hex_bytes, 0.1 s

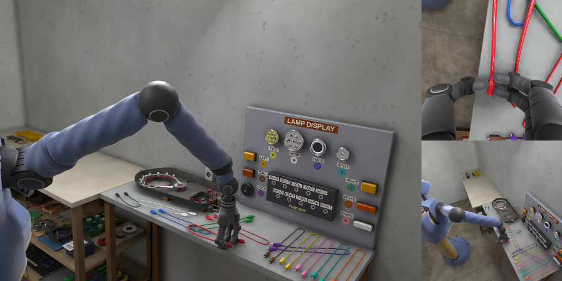R 100 827 1359, 3 100 5, 50 -6 86, 8, tips 0 -18 159, 15 12 161, -15 14 160. Base. Camera 832, 1 28 96, 100 -4 0

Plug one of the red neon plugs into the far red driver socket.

800800800800800800F93800800800800800800800800800800800800
